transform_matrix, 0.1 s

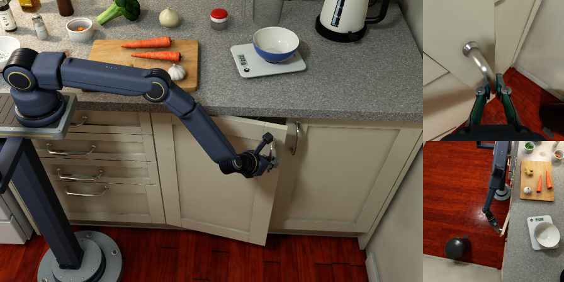R 760 58 221, 59 54 -59, 68 -73 1, 10. Camera 608 -814 1278, -3 67 -74, 100 5 0
matrix: 0.431 0.679 0.595 0.760 0.407 -0.734 0.544 0.058 0.806 0.008 -0.592 0.221; gripper: 0.010

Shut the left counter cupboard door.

matrix: 0.414 0.704 0.577 0.769 0.412 -0.710 0.571 0.093 0.812 0.001 -0.584 0.221; gripper: 0.000
